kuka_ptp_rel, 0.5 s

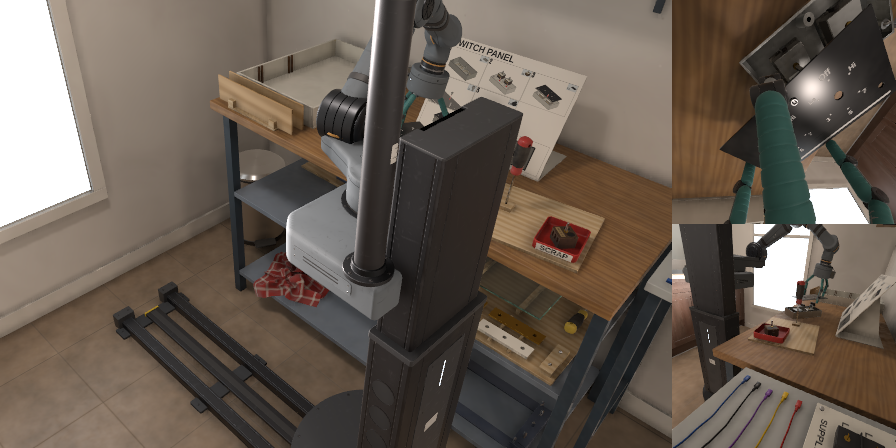R joints 20 60 43 86 -11 70 16, 309 -430 946, 9 15 -98, -87 50 -1, 126. Torso joints 790. Base. Camera -543 791 1745, 54 -59 -60, -72 -70 5

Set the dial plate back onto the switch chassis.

PTP_REL {A1 8.25, A2 2.70, A3 0.50, A4 -0.95, A5 -1.62, A6 1.21, A7 -6.21}
GRIP(117.6)
